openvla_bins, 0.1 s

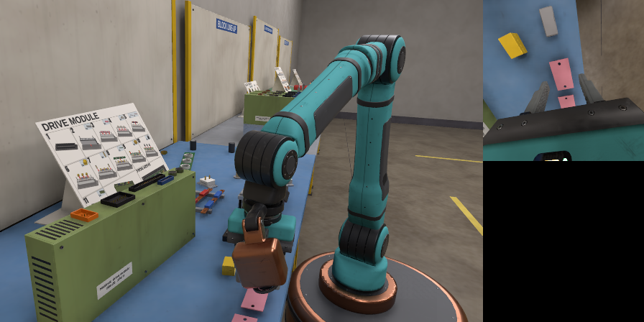R 31 210 637, -4 96 29, 97 11 -22, 58. Camera 433, 4 -96 -28

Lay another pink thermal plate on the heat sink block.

127 134 131 128 128 128 134
